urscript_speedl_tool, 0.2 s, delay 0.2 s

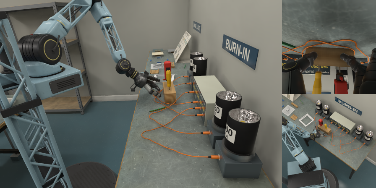R 68 501 1078, 75 66 -4, 5 0 100, 70, tips 0 -48 175, 30 124 157, 0 46 177, -30 124 158. Base. Camera 547, -4 43 90, 100 8 0

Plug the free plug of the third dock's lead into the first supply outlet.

speedl(in_tool([-0.002, 0.000, 0.003, 0.00, 0.00, 0.00]), a=5)
rq_move(137)
set_thumb([0.000, 0.000, 0.000])
set_index([0.000, 0.000, 0.000])
set_middle([0.000, 0.000, 0.000])
set_ring([0.000, 0.000, 0.000])
set_base([0.000, 0.000, 0.00])
